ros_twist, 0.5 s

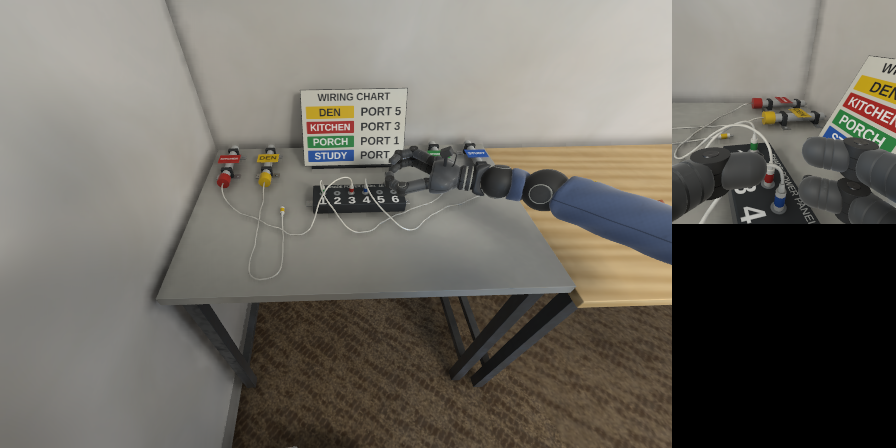R 789 -102 139, 31 94 -14, 95 -31 7, 23, tips 0 -24 159, 15 22 160, -15 22 160. Camera 134 -3 621, 68 4 -73, 6 -100 -1

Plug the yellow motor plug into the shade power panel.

twist: {linear: {x: -0.023, y: 0.122, z: 0.080}, angular: {x: -0.56, y: -0.46, z: 0.71}}
gripper: {position: 0.023}
thumb: {thumb_x: 0.000, thumb_y: 0.000, thumb_z: 0.000}
index: {index_x: 0.000, index_y: 0.000, index_z: 0.000}
middle: {middle_x: 0.000, middle_y: 0.000, middle_z: 0.000}
